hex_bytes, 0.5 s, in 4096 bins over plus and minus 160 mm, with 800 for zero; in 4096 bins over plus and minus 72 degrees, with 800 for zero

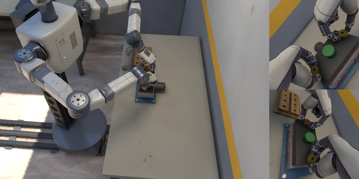R 71 1039 876, 0 100 -1, 59 1 81, 16, tips 13 31 124, 23 64 124, 6 61 124, -10 40 63, -21 40 57. L 78 1040 1009, -1 100 1, -90 -1 44, 16, tips 18 -31 123, 23 -62 124, 6 -62 124, -10 -40 63, -21 -39 57. Base. Camera 1144, 0 77 63, 100 0 0

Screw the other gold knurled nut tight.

8017FE800801805C95FC980379D83480882D81480182B81E8028067CC7FC7FB7DE8018098077FF7F9C99FA77C38BA87E80F7A38338077AA8388027FA7D08037F27CC800800800
